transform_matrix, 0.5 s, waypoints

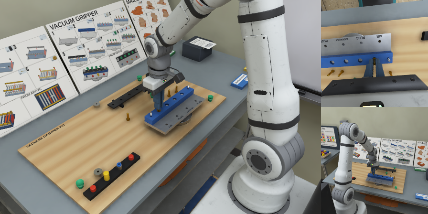R 469 -68 91, 0 0 -100, 0 100 0, 6. Base. Camera -35 549 680, 50 -62 -60, -78 -63 1
matrix: -1.000 -0.001 -0.004 0.469 -0.001 1.000 -0.004 -0.068 0.004 -0.004 -1.000 0.091; gripper: 0.006
base: 0.000 0.000 0.000

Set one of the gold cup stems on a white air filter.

matrix: -1.000 -0.001 -0.001 0.469 -0.001 1.000 -0.004 -0.069 0.001 -0.004 -1.000 0.089; gripper: 0.018
